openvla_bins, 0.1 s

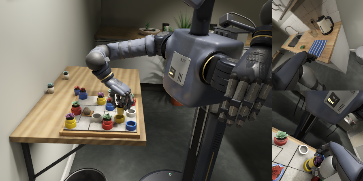R -65 67 893, -6 90 43, 99 11 -10, 30, tips 15 23 124, 24 68 125, 7 68 125, -10 42 59, -21 41 53. L 218 37 464, -6 90 43, 63 -30 72, 96, tips 15 12 123, 21 -106 124, 4 -106 125, -13 -107 122, -28 -104 102. Camera 1410, 6 -90 -43

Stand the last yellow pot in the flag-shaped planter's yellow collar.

127 130 129 127 128 128 41 128 128 128 128 128 128 128 128 128 128 128 128 128 128 128 128 128 128 128 128 128 255 128 128 128 128 128 128 128 128 128 128 128 128 128 128 128
